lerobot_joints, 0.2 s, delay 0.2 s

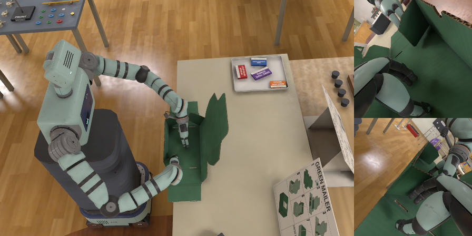R joints 41 48 -38 88 116 -77 -41, 477 -169 29, 1 11 -99, 4 99 11, 42, tips 13 12 104, 18 67 105, 3 67 105. L joints 59 26 -54 74 93 -65 -15, 521 -3 15, 0 0 -100, -22 98 0, 44, tips 12 -11 105, 18 -67 105, 3 -67 105. Torso joints 239. Base. Camera 660 -950 1519, -10 59 -80, 99 2 -11
{"right_j1.pos": 40.9, "right_j2.pos": 47.6, "right_j3.pos": -37.9, "right_j4.pos": 87.9, "right_j5.pos": 116.0, "right_j6.pos": -77.1, "right_j7.pos": -40.5, "right_grip.pos": 53, "right_thumb_x.pos": 13.0, "right_thumb_y.pos": 11.9, "right_thumb_z.pos": 104.0, "right_index_x.pos": 17.7, "right_index_y.pos": 66.7, "right_index_z.pos": 105.1, "right_middle_x.pos": 2.9, "right_middle_y.pos": 66.9, "right_middle_z.pos": 105.1, "left_j1.pos": 58.7, "left_j2.pos": 25.9, "left_j3.pos": -54.4, "left_j4.pos": 73.6, "left_j5.pos": 92.6, "left_j6.pos": -64.8, "left_j7.pos": -15.2, "left_grip.pos": 54, "left_thumb_x.pos": 12.5, "left_thumb_y.pos": -10.5, "left_thumb_z.pos": 104.7, "left_index_x.pos": 18.1, "left_index_y.pos": -66.8, "left_index_z.pos": 105.5, "left_middle_x.pos": 3.4, "left_middle_y.pos": -66.9, "left_middle_z.pos": 105.1, "t1.pos": 239.3, "forward.pos": 0.0, "left.pos": 0.0, "turn_left.pos": 0.0}

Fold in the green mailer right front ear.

{"right_j1.pos": 38.9, "right_j2.pos": 48.5, "right_j3.pos": -37.4, "right_j4.pos": 89.2, "right_j5.pos": 115.0, "right_j6.pos": -75.7, "right_j7.pos": -40.5, "right_grip.pos": 53, "right_thumb_x.pos": 13.1, "right_thumb_y.pos": 11.8, "right_thumb_z.pos": 104.0, "right_index_x.pos": 17.6, "right_index_y.pos": 67.3, "right_index_z.pos": 105.0, "right_middle_x.pos": 3.6, "right_middle_y.pos": 67.6, "right_middle_z.pos": 105.1, "left_j1.pos": 57.9, "left_j2.pos": 25.3, "left_j3.pos": -54.7, "left_j4.pos": 72.4, "left_j5.pos": 91.8, "left_j6.pos": -63.8, "left_j7.pos": -16.4, "left_grip.pos": 51, "left_thumb_x.pos": 15.5, "left_thumb_y.pos": -16.6, "left_thumb_z.pos": 103.7, "left_index_x.pos": 17.9, "left_index_y.pos": -69.5, "left_index_z.pos": 105.9, "left_middle_x.pos": 2.6, "left_middle_y.pos": -68.5, "left_middle_z.pos": 105.8, "t1.pos": 238.4, "forward.pos": 0.0, "left.pos": 0.0, "turn_left.pos": 0.0}
